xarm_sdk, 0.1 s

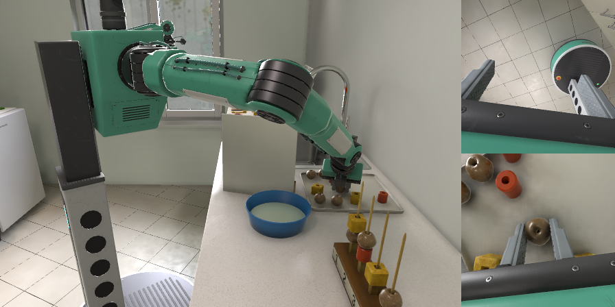R 572 -500 934, 47 32 -82, 57 -82 0, 30. L 442 514 1217, 0 0 -100, 0 -100 0, 110. Base. Camera -229 -1082 1409, 51 78 -36, 84 -55 -1
right.set_servo_cartesian([571.9, -499.9, 934.1, 179.8, -34.7, 34.6])
right.set_gripper_position(234)
left.set_servo_cartesian([441.9, 513.9, 1217.2, 180.0, 0.1, 0.0])
left.set_gripper_position(850)
base.move(0.0, 0.0, 0.0)

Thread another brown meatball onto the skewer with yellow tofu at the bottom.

right.set_servo_cartesian([572.7, -499.9, 946.7, 179.8, -34.7, 35.0])
right.set_gripper_position(232)
left.set_servo_cartesian([441.8, 513.7, 1217.4, 180.0, 0.0, 0.0])
base.move(0.1, 0.1, 0.0)
